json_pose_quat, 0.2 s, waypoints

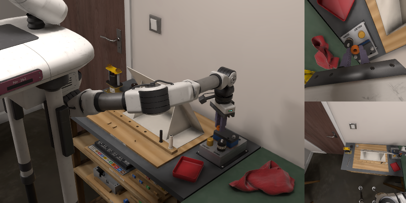R 719 -352 158, 0 1 -100, 40 91 0, 24. Base. Camera -409 -1055 1018, 63 60 -50, 69 -72 0
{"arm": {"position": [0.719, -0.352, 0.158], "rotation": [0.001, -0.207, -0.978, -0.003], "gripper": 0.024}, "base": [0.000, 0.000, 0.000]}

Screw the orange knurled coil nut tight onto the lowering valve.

{"arm": {"position": [0.709, -0.373, 0.140], "rotation": [0.001, -0.164, -0.987, -0.003], "gripper": 0.000}}
